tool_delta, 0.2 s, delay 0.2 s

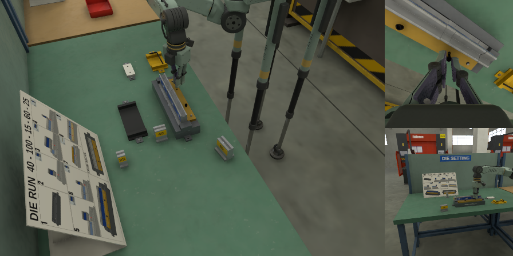R -56 734 887, -1 100 0, -79 -1 62, 9. Base. Camera 824, 0 75 66, 100 0 0

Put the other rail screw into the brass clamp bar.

R500501503501500501491 B500500500
